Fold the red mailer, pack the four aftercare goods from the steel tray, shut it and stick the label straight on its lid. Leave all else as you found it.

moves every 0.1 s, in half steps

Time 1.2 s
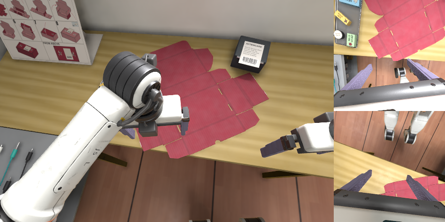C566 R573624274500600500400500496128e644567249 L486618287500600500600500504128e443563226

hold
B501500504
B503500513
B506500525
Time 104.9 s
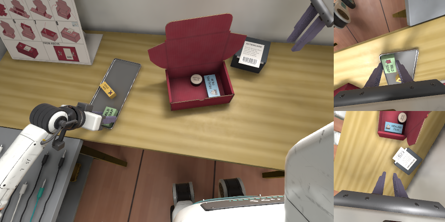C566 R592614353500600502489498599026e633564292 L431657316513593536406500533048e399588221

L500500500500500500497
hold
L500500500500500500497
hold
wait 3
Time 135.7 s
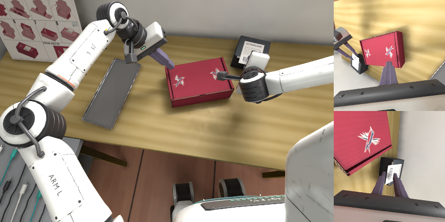C566 R569641360530560574523420556028e611559298 L496633354549587508414550488000e431577281

hold
hold
R500500500500500500472
hold
hold
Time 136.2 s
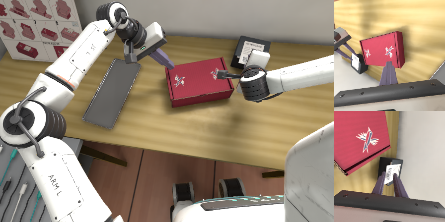C566 R569640360530560574523420556019e611558298 L496633354550587508414550488000e431577281

hold
hold
hold
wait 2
R501482502
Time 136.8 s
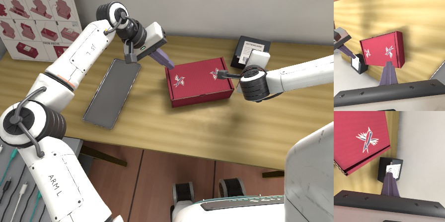C566 R569640360530560574523420556000e611558298 L496633354550587508414550488000e431577281

R502462499
R500450494
R496448489
R492448484
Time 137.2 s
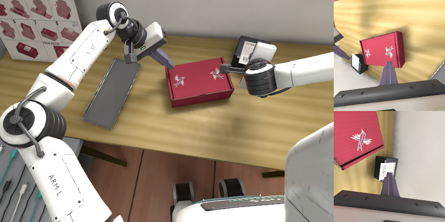C566 R569631359529560574523420556000e613553295 L496633354550587508414550488000e431577281

R486448480
R463446473500496500500
R431450468500488500500
R405468468499476498500e457476492
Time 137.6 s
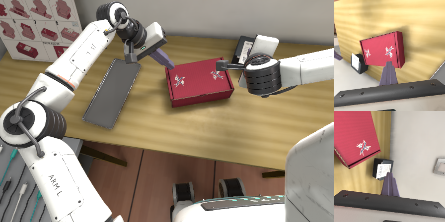C566 R560619353526560575520420557000e610547292 L496633354550587508414550488000e431577281

R392488473499464498500e459486498
R387498475500458500500e465496502
R384500474501458502500e467502503 L500500500
R384500474500458500500e467504503
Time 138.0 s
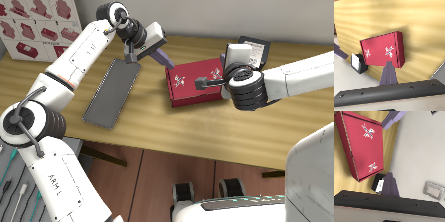C566 R536617348504560580503420560000e601546293 L496633354549587508414550488000e431577281

R392502478500460500500e470506505
R433508492501474502500
R475512507
R497508510
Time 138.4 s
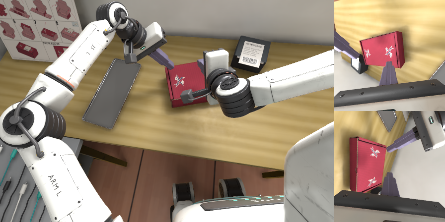C566 R520619346488560579491420559000e597547294 L496633354549587508414550488000e431577281

hold
hold
hold
R501502502
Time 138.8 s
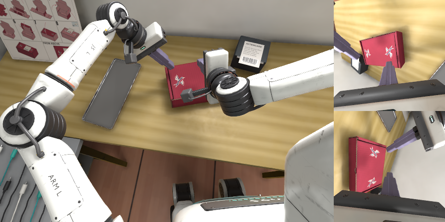C566 R520619347488560579491420559000e597548294 L496633354550587508414550488000e431577281

R508504499500502500526
R545514496500516500500
R585524494500532500500
R604530494500540500500
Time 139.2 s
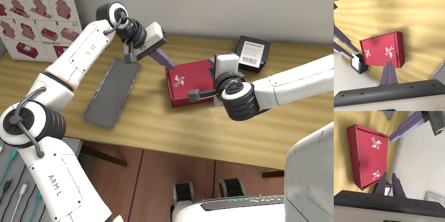C566 R533623346501560580501420560026e599548294 L496633354550587508414550488000e431577281

R608530493499542498500e513504502
R608530493499542498500e513504502
R605532496500540500500e518510504
R593544509500532500500
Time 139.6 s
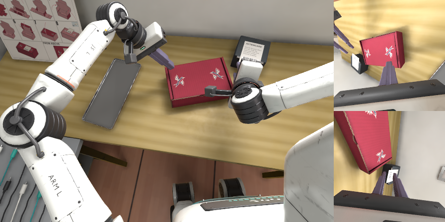C566 R556630344524560576519420557026e603550295 L496633354550587508414550488000e431577281

R578552521499522498500
R545536518499512498500
R516514509500504500500
R501502502
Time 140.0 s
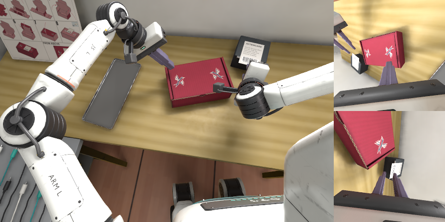C566 R564636347530560574523420556026e606554297 L496633354550587508414550488000e431577281

hold
hold
R510522526
R521540552
R527534563
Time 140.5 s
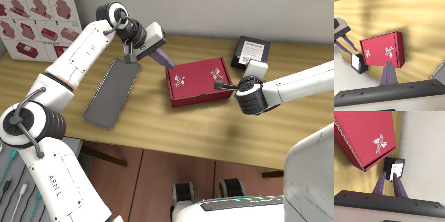C566 R566641353530560574523420556026e608558298 L496633354549587508414550488000e431577281

R523512558
R516494537
R507486519
R503488508
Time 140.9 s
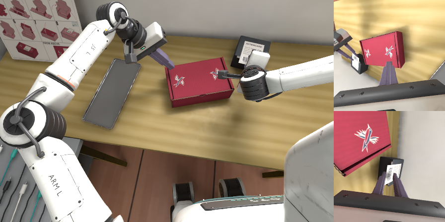C566 R570641361530560574523420556026e611559298 L496633354549587508414550488000e431577281

hold
hold
R499500498500500500474
hold
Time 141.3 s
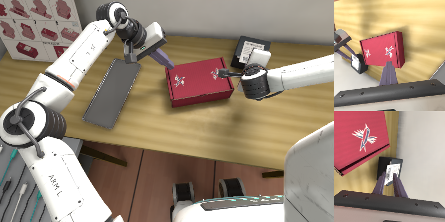C566 R570641362530560574523420556026e611559298 L496633354550587508414550488000e431577281

hold
hold
hold
hold
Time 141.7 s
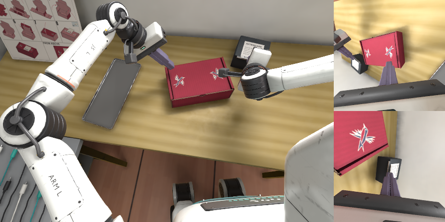C566 R570640362530559575522419554000e611558298 L496633354550587508414550488000e431577281

hold
hold
R497490497
R497470497e507476489
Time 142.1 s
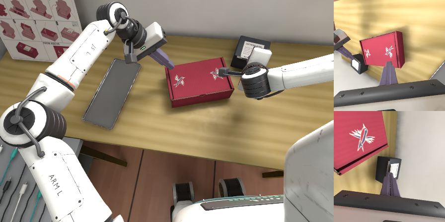C566 R570638362530559574522420555000e611558298 L496633354549587508414550488000e431577281

R495452493e506466483
R495446485
R494446483
R489448481
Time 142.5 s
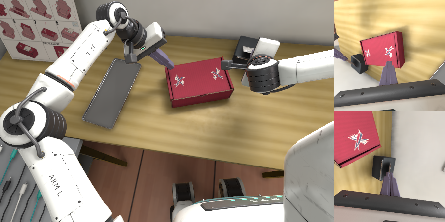C566 R569626359530560574523420556000e613551294 L496633354550587508414550488000e431577281

R463446473500496500500
R430450466500488500500
R404468465500474500500
R388488468500464500500e461486497
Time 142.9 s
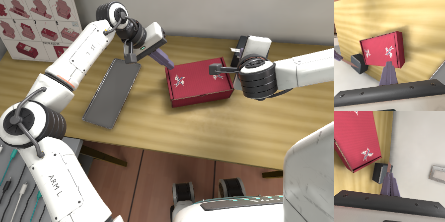C566 R552618352519560577515420559000e608546292 L496633354550587508414550488000e431577281

R383498472500458500500e460492500
R383500472500456500500e465498502
R383502470500458500500
R390502474500460500500
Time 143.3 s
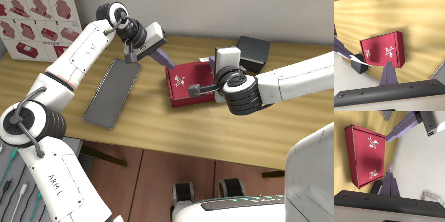C566 R526618346495560580495420560000e599545292 L496633354549587508414550488000e431577281

R431506491500474500500
R477512508
R497510510
hold
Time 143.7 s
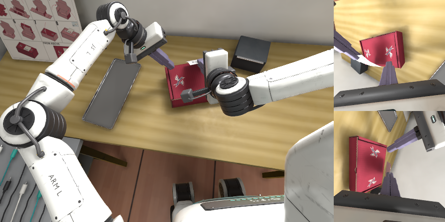C566 R520620347488560579491420559000e596547294 L496633354549587508414550488000e431577281

hold
R503500501
hold
hold
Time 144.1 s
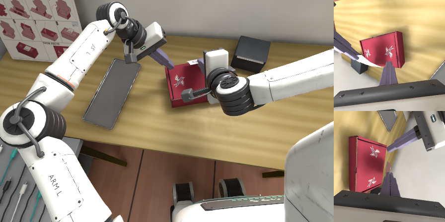C566 R521619347488560579491420559000e597547294 L496633354550587508414550488000e431577281

R500514489 L507500502
R499528481 L515500505
R502528482 L523502504
R503524486 L527504505
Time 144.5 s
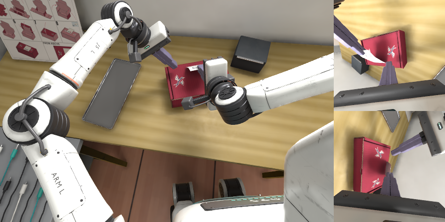C566 R521624344488560579491420559000e595549295 L500633355550587508414550488000e433577282

R503530478 L534506507
R504538471 L543510508
R505540473e482512504 L560514508
R504536482e482512504 L572518510
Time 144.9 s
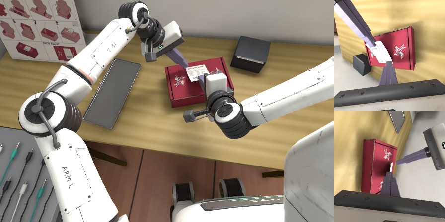C566 R522632338488560579491420559000e592551296 L511636356550587508414550488000e439577285

R502538489e484518508 L568522511
R501542491e484522510 L557526509
R500528494 L532526505
L510522503
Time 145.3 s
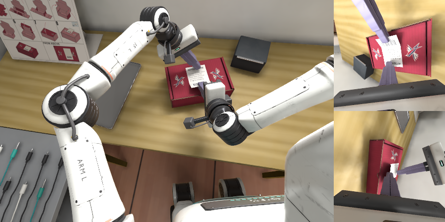C566 R522639337489560579491420559000e589555298 L521641358549587508414550488000e447579290

L500520500500500500500
R499500498 L499520498
hold
R499502498498500501500 L499516498
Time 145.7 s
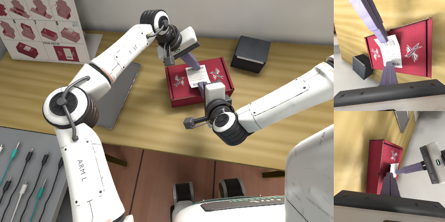C566 R522639337489560579491420559000e589555298 L521642358550586508415550488000e447580290

hold
hold
R499500498500500500520
hold
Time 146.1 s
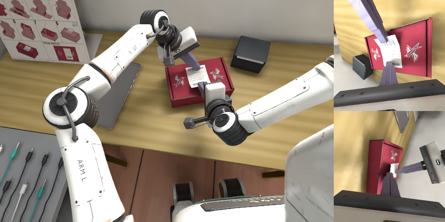C566 R522639337488560580492420559000e589555298 L521642358550586508415551488000e446581290

hold
hold
hold
hold
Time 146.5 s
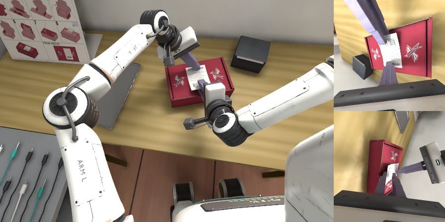C566 R522639336488560579491420559020e589555298 L521642358550586508415551488000e446581290

R503498490
R505494468
R511498447
R516510434
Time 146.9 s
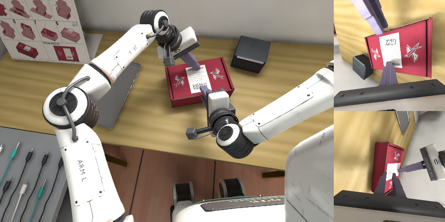C566 R523638327488560579491420559020e588554297 L521642358550586508415551488000e446581290

R518534444
R513566472e467534510
R508572499
R502550516
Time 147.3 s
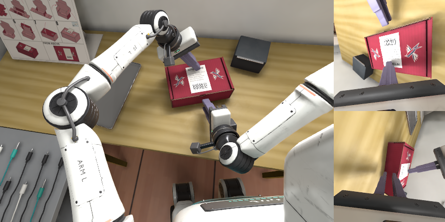C566 R526650322489560579491420559020e583561299 L521642358550586508415551488000e446581290

R498526518 L501516491
L504516475
L507516455
L510518435
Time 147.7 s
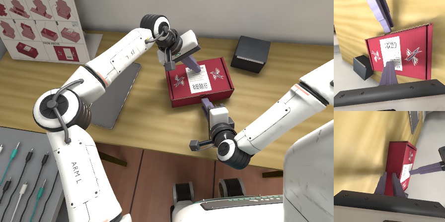C566 R526653324489560579491420559020e582563300 L521642355550586510415551488000e443580288

L513518429
L511518432
L511518432e477488485
L511520432
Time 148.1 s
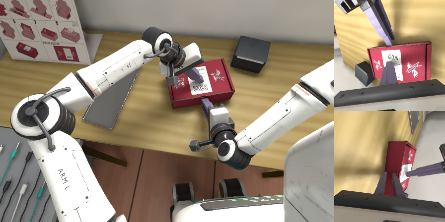C566 R526652324489560579491420559020e582563300 L523642342550586511415551488000e436577284

L512518438
L509518448
L507518461
hold
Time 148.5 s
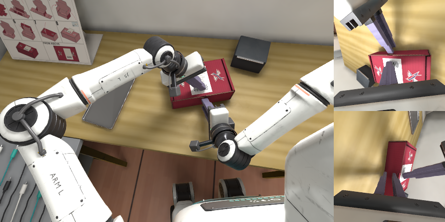C566 R526652324489560579492420559020e582563300 L524643336550586511415551488000e433575281

hold
L505516483
L505516483
R505496485493500498500 L502496482
R513486455482500498500 L496460482
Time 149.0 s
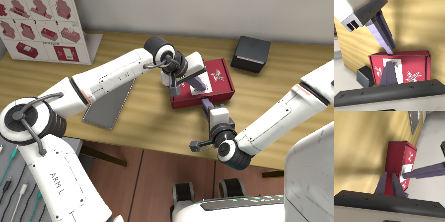C566 R526652323489561578491421561020e583562299 L524642334549587509414550488000e433575281

R527472445477500496540 L479432489496500501540
R543454467475500496540 L455428487498500501540
R552446492475500496540 L436442483499500498540
R556442507475500496540 L427450482499500498540
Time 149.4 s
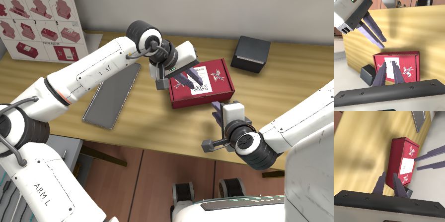C566 R534643315490575566489433574037e599553297 L515628331549587508414550487032e426570275

R556442514475500494540 L424456479498502501540
R556444518475500494532 L424456479498502501540
R556444518477500496500 L424458479
R555442516477500496500e577488461 L424456479e468492452
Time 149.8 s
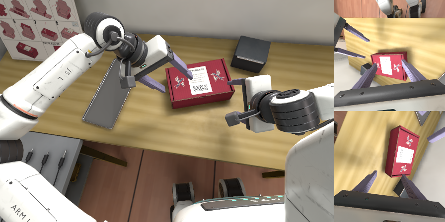C566 R546630319492586551488449585090e623548289 L498618327550586507415550488090e417570265

R542456510482500496500 L441466483
R518480504 L472486493
R505498502497500499500
hold
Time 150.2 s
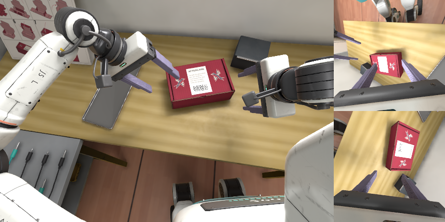C566 R552624320493590543487456589090e630547285 L490614325550586507414550487090e414569260

L502500499
hold
hold
hold
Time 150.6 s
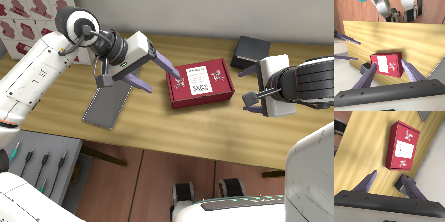C566 R552624320493590543487456589090e630547285 L491614325550587507414550487090e414569260

hold
hold
hold
hold
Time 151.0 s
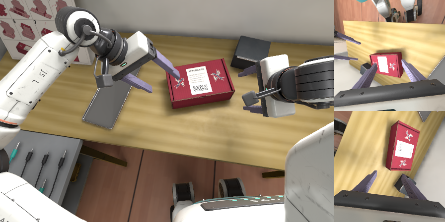C566 R552624320493590543487456589090e630547285 L491614325550587507414550487090e414569260

done
